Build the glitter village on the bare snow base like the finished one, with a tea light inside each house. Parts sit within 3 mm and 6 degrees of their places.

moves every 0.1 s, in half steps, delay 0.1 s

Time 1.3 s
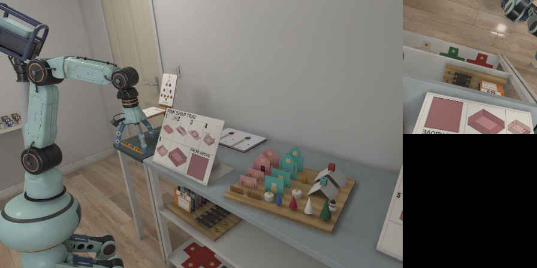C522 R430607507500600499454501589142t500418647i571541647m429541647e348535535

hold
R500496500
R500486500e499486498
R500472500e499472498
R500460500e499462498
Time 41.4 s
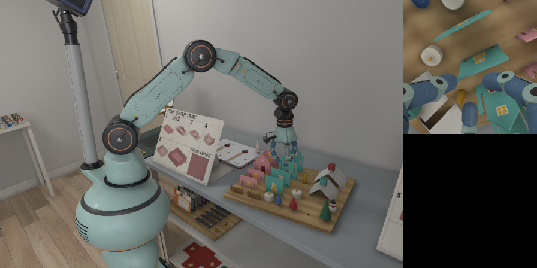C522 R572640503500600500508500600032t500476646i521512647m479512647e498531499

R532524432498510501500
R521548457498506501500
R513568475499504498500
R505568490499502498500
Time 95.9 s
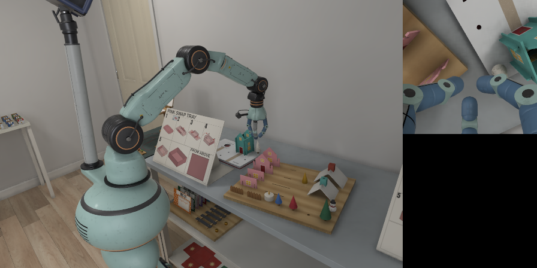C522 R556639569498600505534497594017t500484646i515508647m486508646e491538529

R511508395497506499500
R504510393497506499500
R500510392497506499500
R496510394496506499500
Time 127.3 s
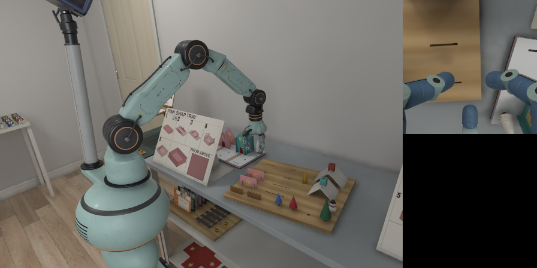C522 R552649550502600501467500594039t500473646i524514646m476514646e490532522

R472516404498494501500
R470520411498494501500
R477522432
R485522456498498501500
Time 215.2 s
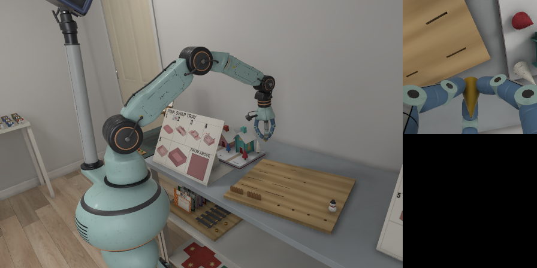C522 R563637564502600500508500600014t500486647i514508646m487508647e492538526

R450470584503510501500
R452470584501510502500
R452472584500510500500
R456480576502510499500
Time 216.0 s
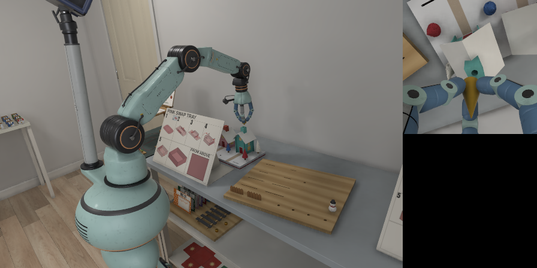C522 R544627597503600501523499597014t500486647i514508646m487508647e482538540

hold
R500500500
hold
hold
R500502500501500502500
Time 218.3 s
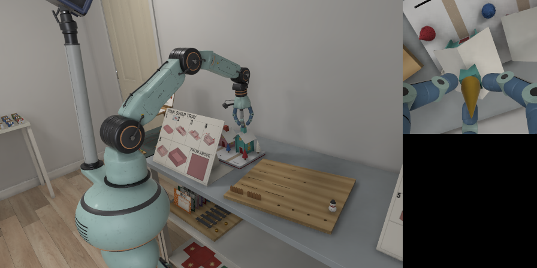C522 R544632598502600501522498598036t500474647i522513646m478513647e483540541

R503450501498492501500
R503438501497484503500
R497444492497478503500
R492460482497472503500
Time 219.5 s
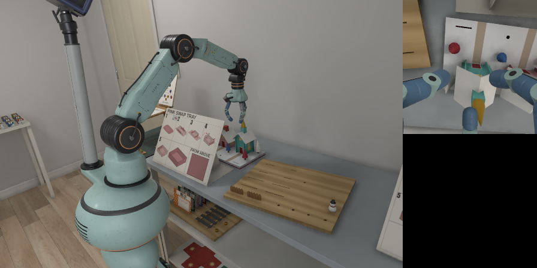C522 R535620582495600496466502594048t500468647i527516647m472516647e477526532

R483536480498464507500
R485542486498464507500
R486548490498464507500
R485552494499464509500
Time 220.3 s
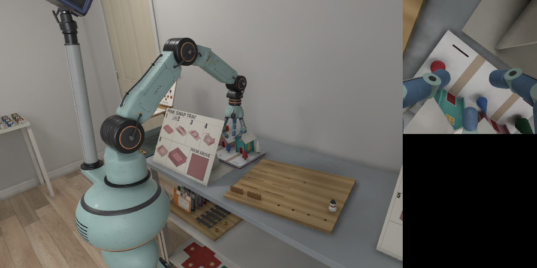C522 R527639575487599489421497562048t500468647i527516647m472516647e480531535

R473572482503470508500
R469574477502474506500
R472562478501482504500
R475550481501488504500
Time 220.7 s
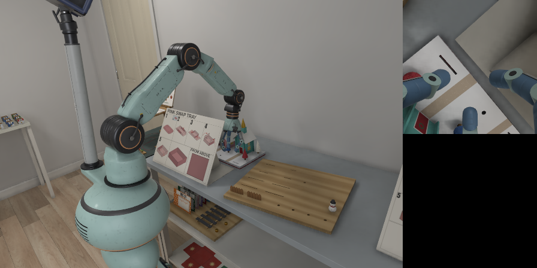C522 R522655571485598487410491542048t500468647i527516647m472516647e482536537

R477542482501492502500
R480536485501492502500
R489522491
hold
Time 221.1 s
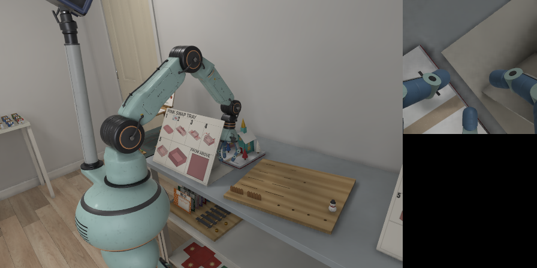C522 R516664568483598486407489534048t500468647i527516647m472516647e483538539

hold
R500500500
R500502500
R499512498
R499522498
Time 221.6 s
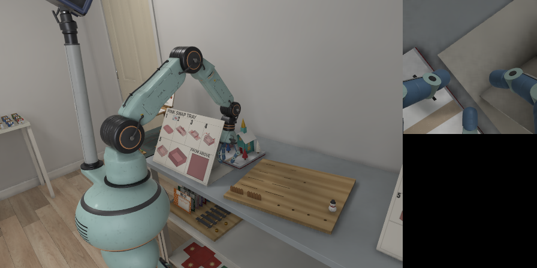C522 R516665567483598486407489534048t500468647i527516647m472516647e484539539

R498524501
R499520504
R503512508
R504506511499500498500
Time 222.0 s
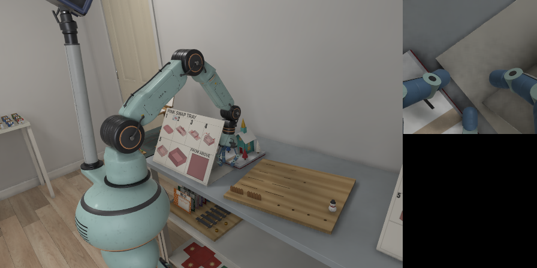C522 R516670567483598486407489534048t500468647i527516647m472516647e485542540

R504504513
R505504515
R506504517502498499500t500499500m497500500
R506504519m496500500
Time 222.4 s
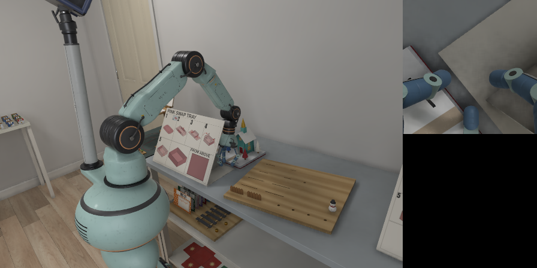C522 R516671569484598486407490534045t500469647i527516647m475516646e485543541

R506504519m495500501
R506504517502500499500t500498500m494500501
R506504513m492500501
Rt500498500m491501502
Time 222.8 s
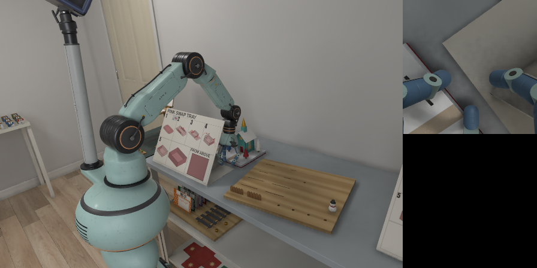C522 R517671572484598486407490534044t500469646i527516647m477515645e485545542

Rm490501502
hold
Rt500498501m489501503
R508504510501496497500m488501503
R511504515503494495500t500497501m487501503
R515504520504494494500m486501502
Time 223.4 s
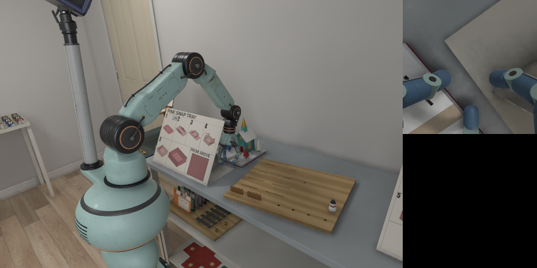C522 R518671573485598487406490533045t500469646i527516647m476515646e485545543

R516504524504494494500
R515504525504494494500m485502502
R513504525504494494500
R513504527504496494500m485502502
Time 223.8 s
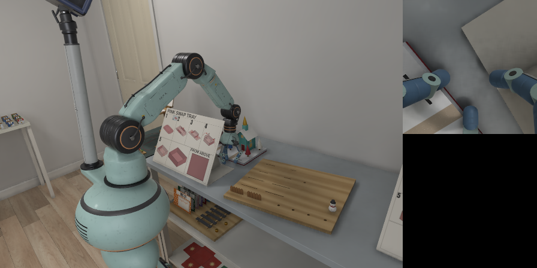C522 R521671576489599490404493528046t500467647i527516647m475516646e485545543

R513504527505498496500
R513504527505498496500
R513504527504498494500m486501502
R511504528504498494500t500500501m486501502
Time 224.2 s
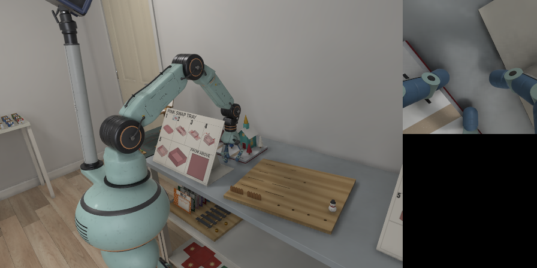C522 R523671581493599493403495526048t500467647i527516647m473516646e484547544

R509504527503498497500t500501500
R510502528501498497500
R510502528501498497500
R509504527
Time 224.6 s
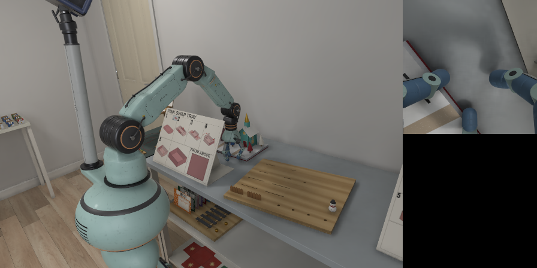C522 R525671586495600495403497524050t500468647i527516647m470516647e484548546

R509502527
R510502528501500497500m490500501
R510502528501498497500m491500501
R509502527m492500501
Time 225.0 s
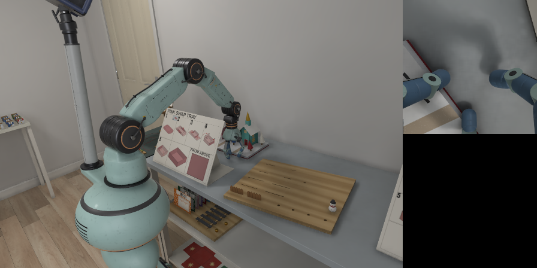C522 R527672591497600496403498523050t500468647i527516647m469517647e484551548

R507502527m493499501
R507502527500500500500
R507502527m494499501
R507502527
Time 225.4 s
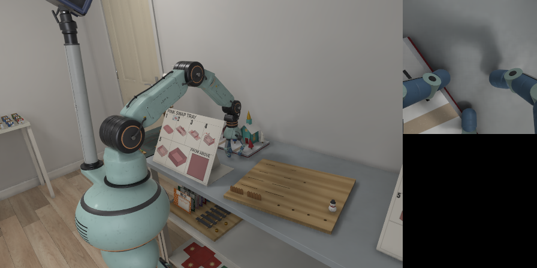C522 R528672596497600496402498521049t500468647i527516647m470516647e484555550

R505502528m494500501
R507502527m495500500
R507500527500498500500
R506502525m495500500
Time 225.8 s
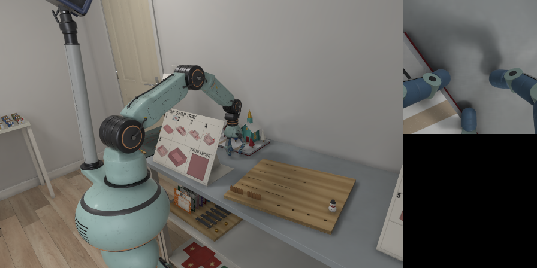C522 R529672602497600496402498521049t500468647i527516647m470516647e484559552

R504502520
R503502514m496500501
hold
Rm496500501
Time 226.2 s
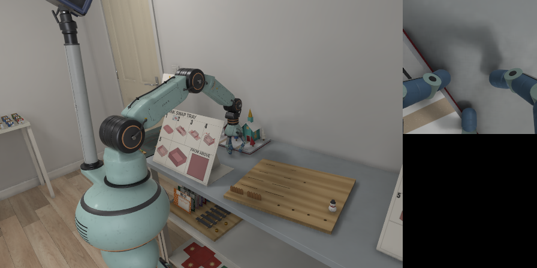C522 R530672605497600496402498521048t500468647i527516647m471516647e484562553

hold
Rt500500499m497500500
R500500500m498500500
Rt500499500
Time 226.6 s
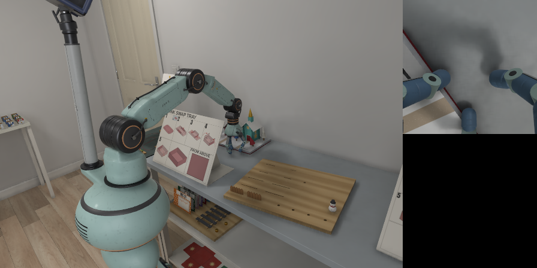C522 R530672606497600496402498520049t500468647i527516647m470516647e484562554

Rt500500501m499500500
R499494496502502499500
R498484488504502499500m501500500
R509470482508506499500m502500500
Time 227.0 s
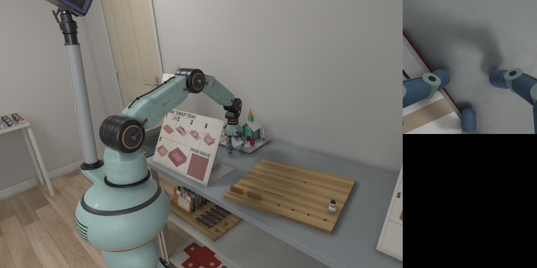C522 R530671605497600497402498521050t500468647i527516647m469516647e484561553

R525458481516512499500m503500500
R542450480524516496500
R550444479528520497500
R555448482529522499500
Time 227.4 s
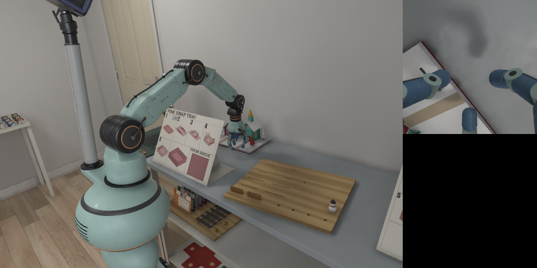C522 R535663602499600509404497528048t500468647i527516647m472516647e485551547

R559456487532522500500
R558468497532520502500
R559478506532520502500
R561488513532520502500
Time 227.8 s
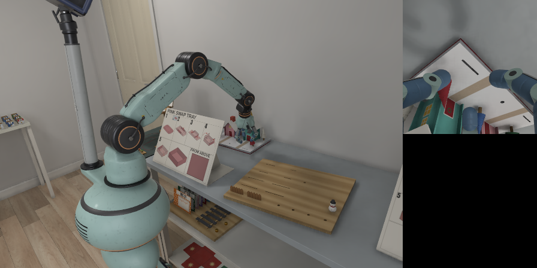C522 R547653600502595531410489541048t500468647i527516647m472516647e489544537

R563498519533520504500
R563504523534520506500
R563506525534518506500
R563508525534516508500
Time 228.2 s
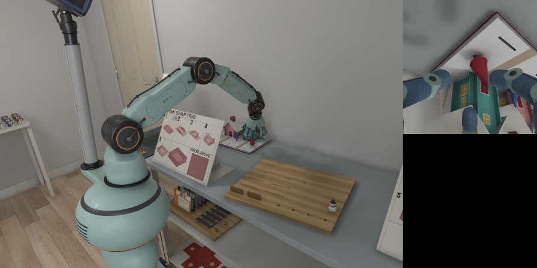C522 R561652604506585552417475550048t500468647i527516647m472516647e496550533

R564508527535516509500
R561510530532516508500
R551512532530514507500
R532518538523510505500
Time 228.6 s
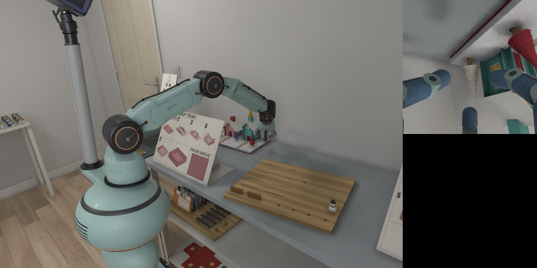C522 R574653610509571570425458552048t500468647i527516647m472516647e503565531

R514522542514506504500
R501516534
hold
hold
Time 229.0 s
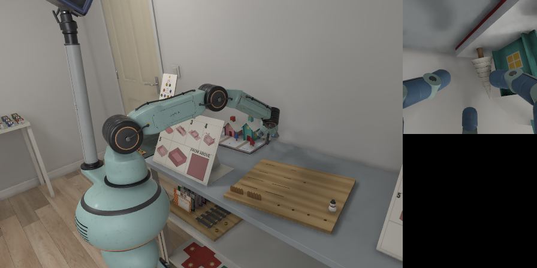C522 R579656618510563577429450550048t500468647i527516647m472516647e505577533

R500500500
hold
hold
R498508513
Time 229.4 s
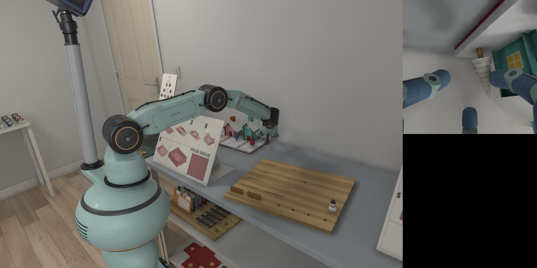C522 R579657618510563577429450550048t500468647i527516647m472516647e505577533

R496514527498498501500
R494518534
R496516531
R496514525
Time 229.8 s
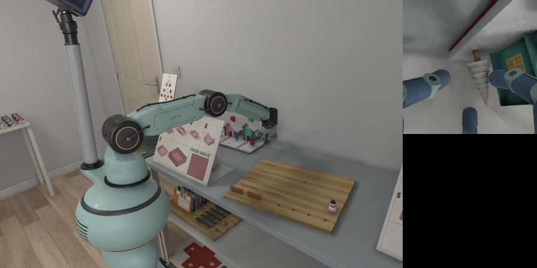C522 R578659624509564577429450550048t500468647i527516647m472516647e504583535

R496510518
R497506511
hold
hold
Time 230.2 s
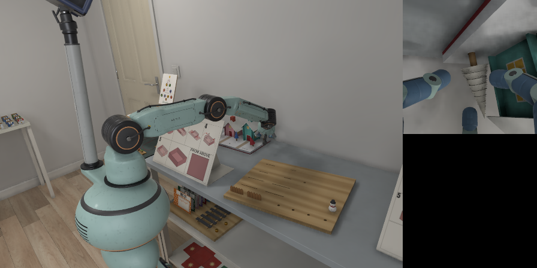C522 R577661627509564577429450550048t500468647i527516647m472516647e503589537

hold
R500500506t500503499i498499499m503498499
R497500511t500506498i494496498m507496498
R498500513t500502500i499499500m502499500
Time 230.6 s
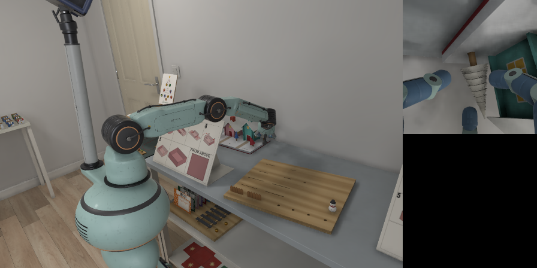C522 R577661628509564577429450550045t500470646i526516646m474515646e503589537

R499500511t500504499i496497499m505497499
R501502504t500499500i501500500m500500501
Rt500503499i496498499m505497498
Rt500500501i500500501m501500500
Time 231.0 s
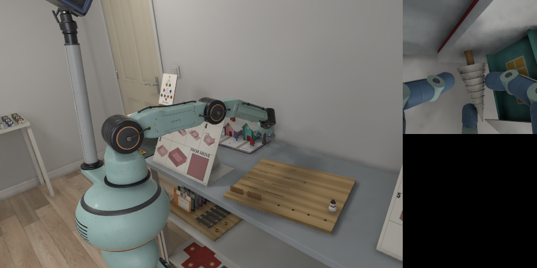C522 R577662630509564577429450550037t500473646i523513645m478513646e502592538

R502500499t500503499i496498499m504498498
Rt500506498i492496497m508496497
Rt500499501i501501501m497502501
Rm494503503
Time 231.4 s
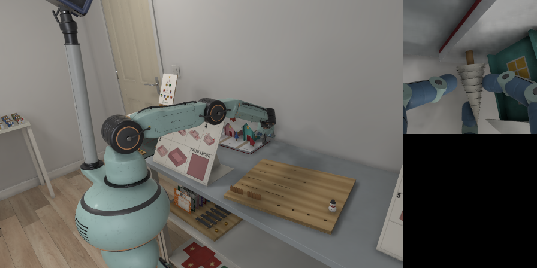C522 R577662630509564577429450550027t500477644i519511644m483510644e502592538

hold
Rm497501501
hold
hold
R498500494
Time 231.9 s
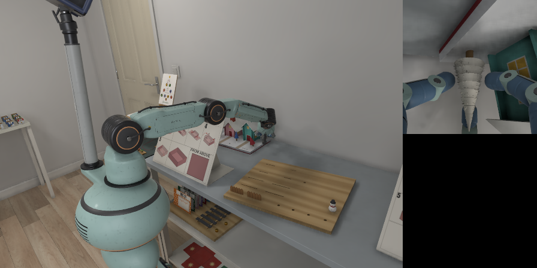C522 R577662630509564577429450550037t500473647i523514646m476513647e503592538

R497502491
R497504486
R497506484
R496502487
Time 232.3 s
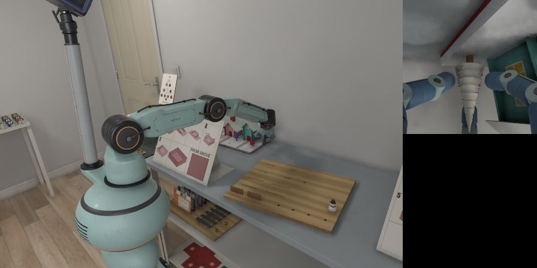C522 R577662627510563577429450550038t500473647i523514646m476513647e503589537

R496504489
hold
R499500498
hold
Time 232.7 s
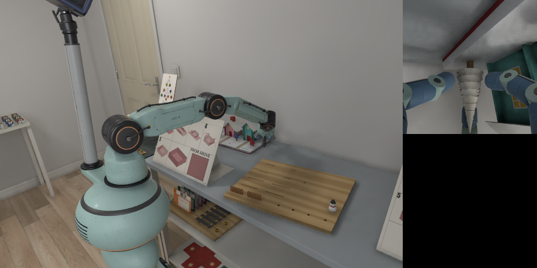C522 R576663625509563577429450550038t500473647i523514646m476513647e503586536

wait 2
Rt500502499i498499499m503499499
Rt500505498i494496498m507496497
Rt500501500i499499500m502499500
Rt500503499i496498499m504498499
Rt500501501i500500501m500500501
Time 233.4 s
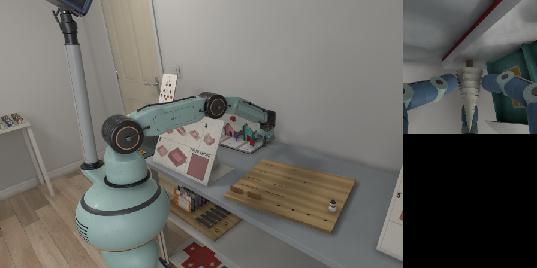C522 R576663625509564577429450550030t500476645i520511645m481511645e503586536

Rt500501500i498499500m502499500
Rt500498501i502501501m498501501
Rt500502499i497498499m503498499
Rt500500501i501500501m499501501
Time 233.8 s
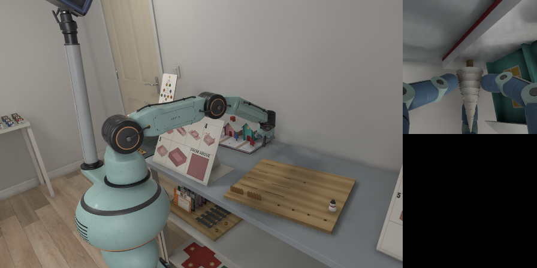C522 R576663625509564577429450550029t500477646i519511646m481511646e503586536

hold
R499502503
hold
R499500503
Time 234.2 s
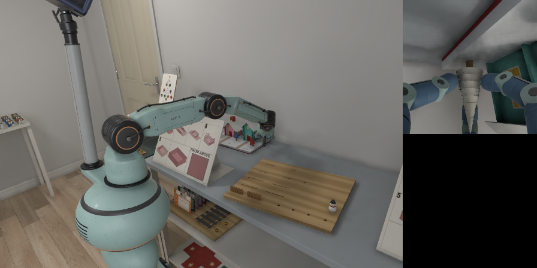C522 R576663626509564577429450550029t500477647i519511647m480511647e503586536

R499500503
R499500504
hold
hold
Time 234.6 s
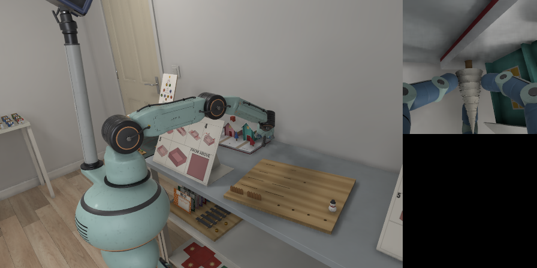C522 R576663626509564577429450550029t500477647i520511647m480511647e503587537

R498502501
hold
hold
hold
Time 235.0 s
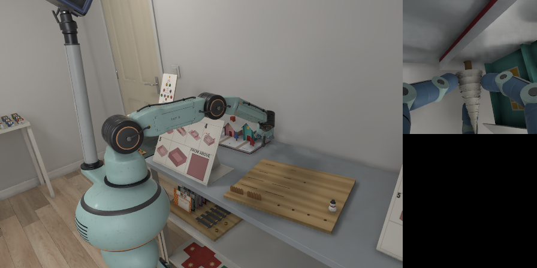C522 R576663626509564577429450550029t500477647i520511647m480511647e503587537

hold
R501500502
hold
R499500503
R499500503
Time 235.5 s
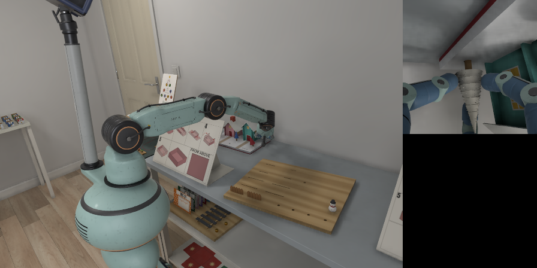C522 R576663627509564577429450550030t500477647i520511647m480512647e503587537

hold
R501500502
hold
hold
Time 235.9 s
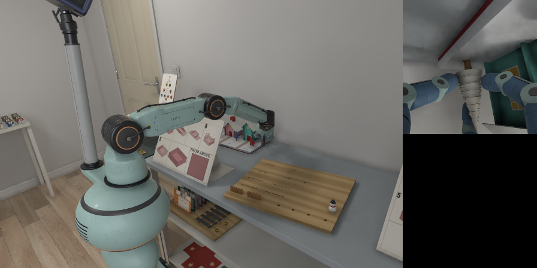C522 R576663627509564577429450550030t500477647i520511647m480512647e503587537

hold
Rt500496500i504502500m496502500
hold
Ri503502500
hold
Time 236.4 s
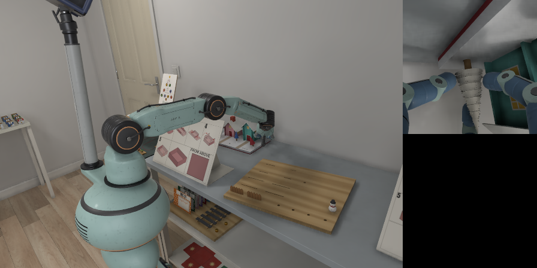C522 R576663627509564577429450550035t500474647i522512647m478513647e503587537

hold
hold
hold
hold
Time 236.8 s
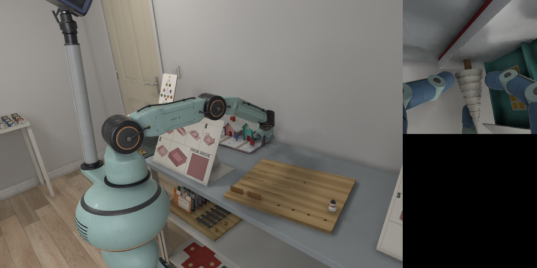C522 R576663627509564577429450550038t500473647i523513647m476514647e503587537

hold
hold
hold
hold
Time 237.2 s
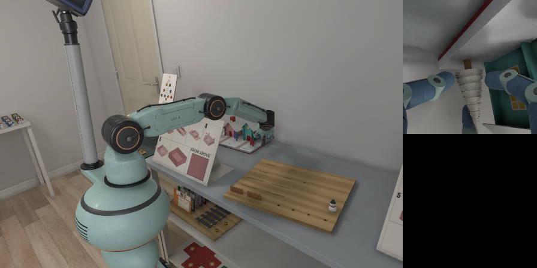C522 R576663627509564577429450550038t500473647i523513647m476514647e503587537

hold
hold
hold
hold
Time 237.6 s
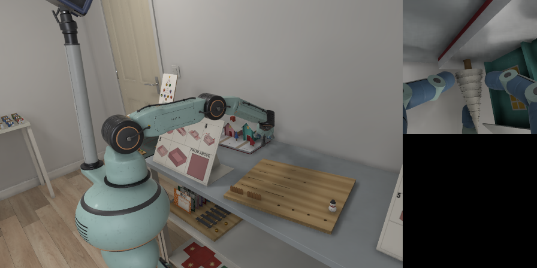C522 R576663627509564577429450550038t500473647i523513647m476514647e503587537

hold
hold
R499492496500498500500
R500484494
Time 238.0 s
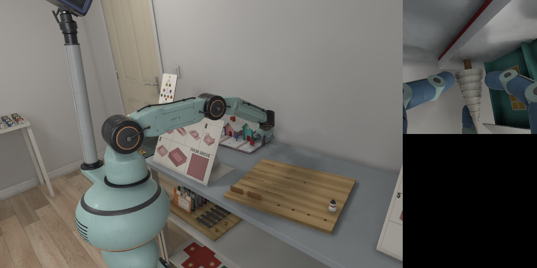C522 R576663627509564577429450550038t500473647i523513647m476514647e503587537

R501480491498500501500
R503478491
R507474489
R511468488500498500500
